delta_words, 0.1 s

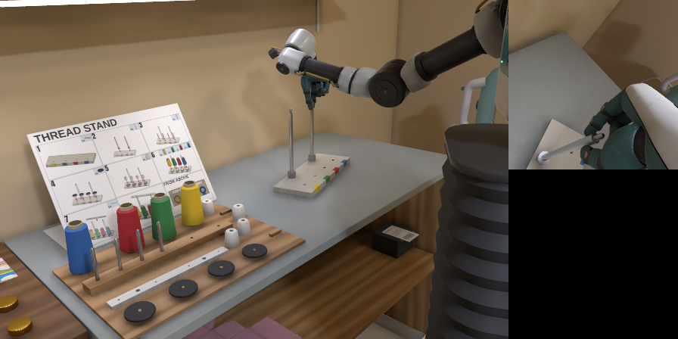R 170 309 1450, 0 100 0, 54 0 84, 2, tips 13 35 124, 18 60 126, 6 45 63, -10 43 56, -22 42 51. Base. Camera 523, -2 34 94, 100 5 0

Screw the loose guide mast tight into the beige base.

R away 1 ccw 18 open 7t501494500i499505499m500499504r500499502l500499501 B500500500
